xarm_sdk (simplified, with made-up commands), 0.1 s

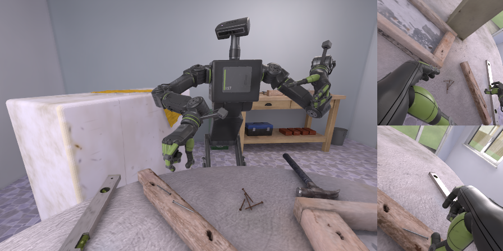R 681 -309 145, 34 -5 -94, 74 -60 30, 33, tips 15 13 109, 15 80 110, 6 43 74, -10 40 66, -21 39 59. L 462 145 335, 13 -91 -40, -85 -31 42, 96, tips 15 12 123, 21 -106 124, 4 -106 125, -13 -107 122, -28 -104 102. Camera 1111 -287 395, -96 1 -27, 1 100 -2
right.set_servo_cartesian([680.8, -309.4, 144.9, 162.5, -9.6, 54.2])
right.set_gripper_position(295)
right.move_thumb(15.0, 13.5, 109.1)
right.move_index(15.3, 80.0, 110.4)
right.move_middle(6.3, 43.5, 74.3)
right.move_ring(-9.6, 40.4, 66.1)
right.move_little(-21.4, 39.3, 59.3)
left.set_servo_cartesian([462.4, 145.0, 335.2, 133.7, -54.4, -29.4])
left.set_gripper_position(850)
left.move_thumb(15.0, 12.0, 123.1)
left.move_index(21.1, -105.6, 124.2)
left.move_middle(4.0, -106.2, 125.3)
left.move_ring(-12.6, -106.9, 121.5)
left.move_little(-28.1, -104.4, 102.2)

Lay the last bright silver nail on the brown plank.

right.set_servo_cartesian([680.5, -309.7, 146.6, 162.5, -9.7, 54.2])
right.move_thumb(14.6, 13.4, 109.1)
right.move_index(15.3, 80.2, 110.4)
right.move_middle(6.6, 43.5, 74.0)
right.move_ring(-9.6, 40.1, 65.8)
right.move_little(-21.2, 39.2, 59.0)
left.set_servo_cartesian([462.2, 144.8, 335.4, 133.7, -54.5, -29.5])
